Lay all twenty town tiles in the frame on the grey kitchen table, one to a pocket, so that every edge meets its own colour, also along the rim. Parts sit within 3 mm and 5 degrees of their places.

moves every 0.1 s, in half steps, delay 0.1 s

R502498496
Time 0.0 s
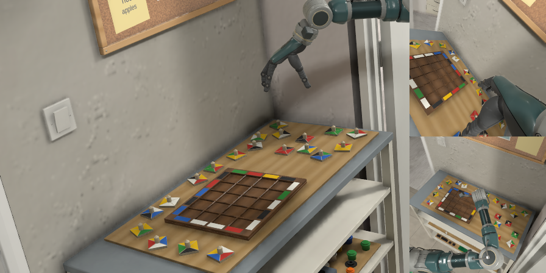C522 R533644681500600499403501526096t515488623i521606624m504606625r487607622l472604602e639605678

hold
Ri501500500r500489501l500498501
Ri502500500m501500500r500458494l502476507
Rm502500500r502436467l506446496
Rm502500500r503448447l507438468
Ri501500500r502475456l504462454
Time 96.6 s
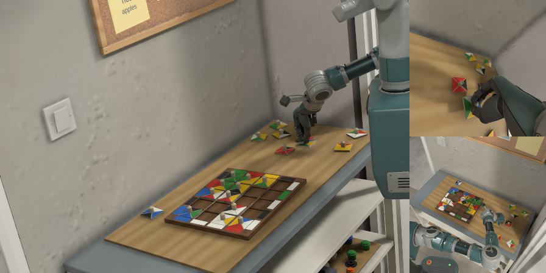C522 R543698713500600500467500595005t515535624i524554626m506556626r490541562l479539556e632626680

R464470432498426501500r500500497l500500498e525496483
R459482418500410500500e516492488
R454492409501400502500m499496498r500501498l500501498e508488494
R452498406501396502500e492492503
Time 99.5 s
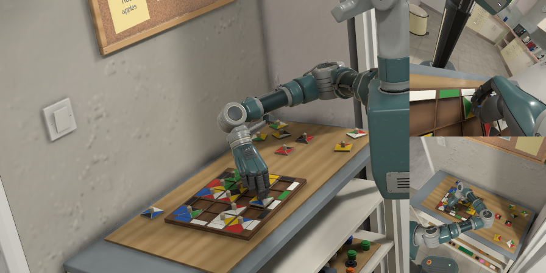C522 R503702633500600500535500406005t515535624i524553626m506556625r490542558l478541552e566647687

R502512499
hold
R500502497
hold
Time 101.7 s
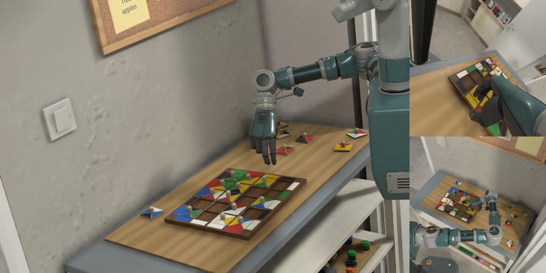C522 R517696684499600499468499405028t515525625i523569626m506568626r490541565l479539559e602637690

R538498623502544499500
R536500614503542500500r500500501
R532502599501538502500
R526508579503530500500
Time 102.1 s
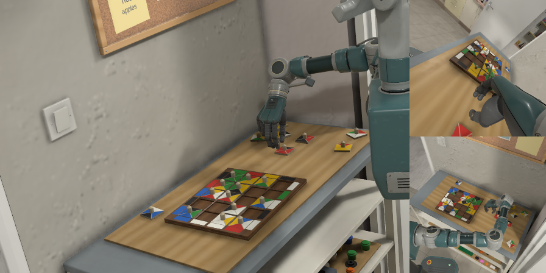C522 R523696706500600499443499418028t515525625i523569626m507568626r490540566l479539559e606636690

R519512556502522499500
R510516533502514499500
R507514515
R502508503
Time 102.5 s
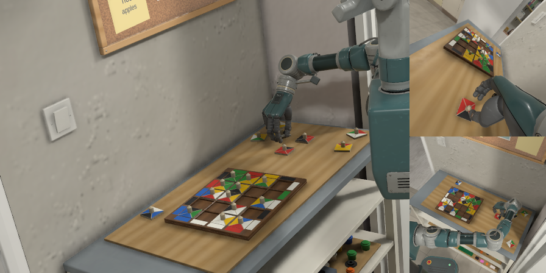C522 R527699719500600500430500429028t515525625i523569626m507568626r490540566l479539559e606636690

R502502499
hold
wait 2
R502512496t500506500i500493500m500494500
R501524494
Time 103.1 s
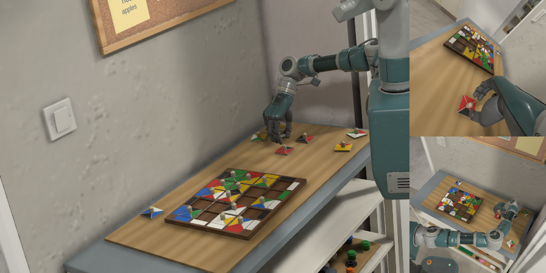C522 R527700720500600500430500429028t515525625i523569626m507568626r490540566l479539559e605636690

R501528494i500492500m500494500
R500522497t500505500i500492500m500494500
R500514497t500505500i500493500m500494500
R500506497t500505500i500492499m500494500
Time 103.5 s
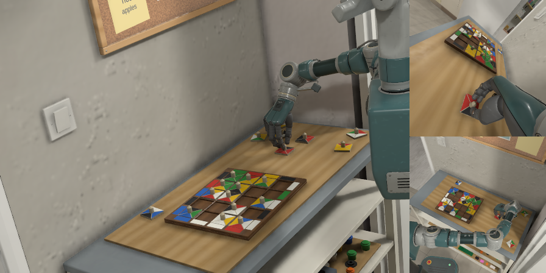C522 R527705720500600500430500429014t515531625i524560626m507561626r490540566l479539559e604637690

Rt500505500i500493499m500494500
Rt500502499i500497499m500498499
Rt501507498i499497499m499497498r500500499
R502500496t501510496i499497498m499497497r500500497l500500497
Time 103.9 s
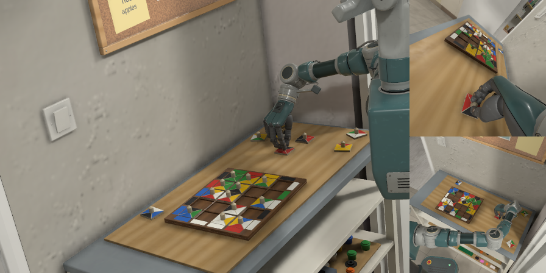C522 R527706720500600500430500429006t515533625i524554626m507556626r490540566l479539559e604637690

Rt501509497l501500497
R502494496i499495498m500496498r500500497
R500478497t501508498r500500497l501501498
R497460492500502500500l500500498
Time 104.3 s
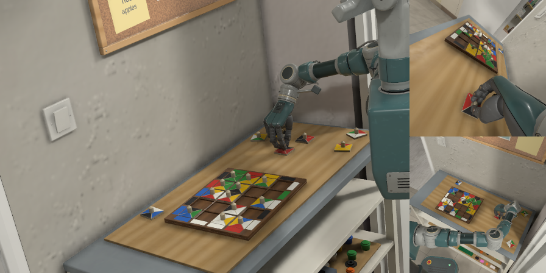C522 R527706720500600500430500429005t515535624i524554625m506556625r490540563l479539556e604637690

R487448477500510500500r500500497l500500498
R475446459500518500500r500500497l500500498
R461454437500530500500
R447466419498540501500
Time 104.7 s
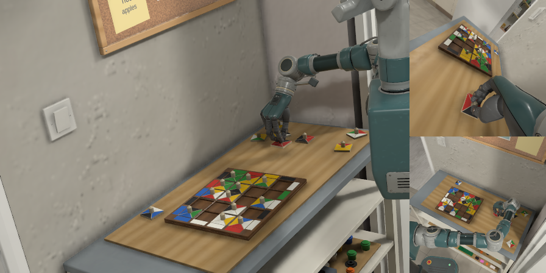C522 R525697716500600500425500434005t515535624i524554625m506556625r491540560l479540554e608635689

R439482406498550501500r499501499l500501499
R433492398498554501500
R433498398498554501500
R434498402498552501500r500501499
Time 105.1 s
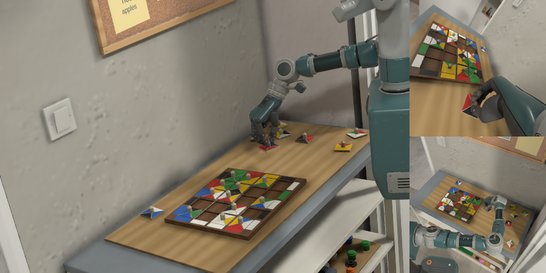C522 R513693698500600500408501462005t515535624i524554625m506556625r490541558l479541553e612632688

R438500404500550500500
R438500404499550498500
R438500404499552498500
R432500401500556500500e405528511
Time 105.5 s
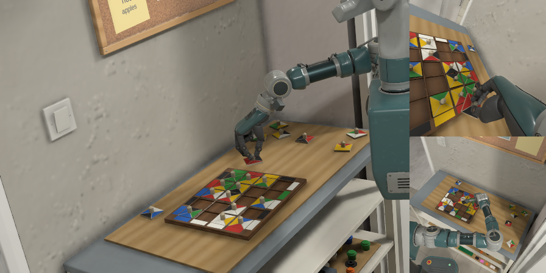C522 R498693676501600500400501501005t515535624i524554625m506556625r490542558l479541552e601638690

R429498396501558502500e378528504
R426496396501558502500
R431502399500556500500
R436502408500552500500
